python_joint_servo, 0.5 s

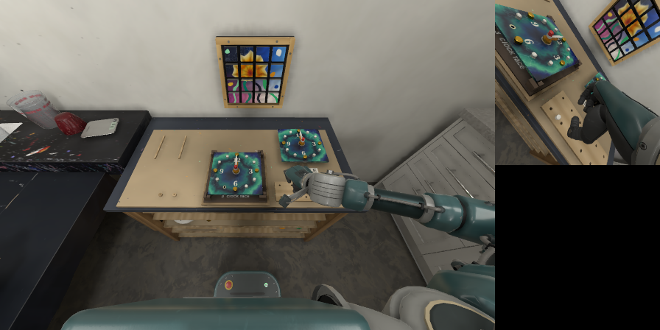R joints 60 69 -90 135 24 -62 60, 421 -171 908, 8 -13 -99, 94 34 3, 15, tips 17 25 107, 18 68 108, 6 43 74, -10 41 66, -21 39 59. Torso joints 745. Base. Head 0 54. Camera 126 -5 1456, 59 0 -81, 0 -100 0
arm.servo_j([1.047, 1.208, -1.570, 2.353, 0.413, -1.074, 1.045])
arm.gripper.move(0.015)
arm.move_thumb(0.017, 0.025, 0.107)
arm.move_index(0.018, 0.068, 0.108)
arm.move_middle(0.006, 0.043, 0.074)
arm.move_ring(-0.010, 0.041, 0.066)
arm.move_little(-0.021, 0.039, 0.059)
torso.move(0.745)
base.move(0.000, 0.000, 0.000)
head.move(-0.001, 0.941)

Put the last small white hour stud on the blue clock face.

arm.servo_j([1.035, 1.250, -1.541, 2.334, 0.522, -0.985, 1.111])
arm.move_thumb(0.018, 0.025, 0.106)
arm.move_index(0.017, 0.068, 0.108)
